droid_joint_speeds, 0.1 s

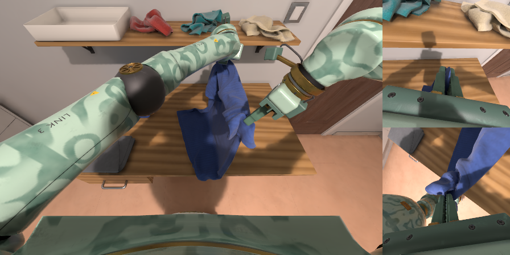R joints 96 62 -81 133 -104 87 0, 351 -159 1141, 7 40 -91, 73 -64 -23, 3. L joints 89 -23 -84 24 55 -49 -120, 708 -148 1136, 80 -25 -54, -29 -96 0, 7. Torso joints 403. Base. Head 0 54. Camera 118 0 1430, 58 0 -81, 0 -100 0

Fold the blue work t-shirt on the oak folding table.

[0.00, 0.00, 0.00, 0.00, 0.00, 0.00, 0.00, 1.00, 0.00, 0.00, 0.00, 0.00, 0.00, 0.00, 0.00, 0.95, 0.000, 0.000, 0.000, 0.00, 0.00, 0.00]
